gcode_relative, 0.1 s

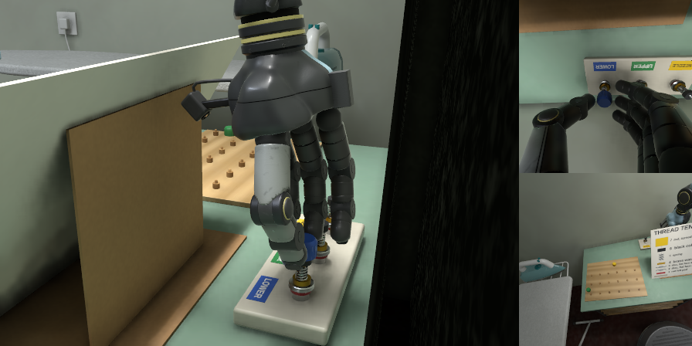R 785 -118 855, 20 -5 -98, 17 98 -1, 34, tips 0 -30 176, 30 25 177, 0 27 179, -30 25 177. Camera 843 -566 1077, -21 92 -34, 97 23 2

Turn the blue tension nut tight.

G91 G1 X-0.8 Y0.2 Z-0.2 A-0.2 B0.4 C8.9 S34.1
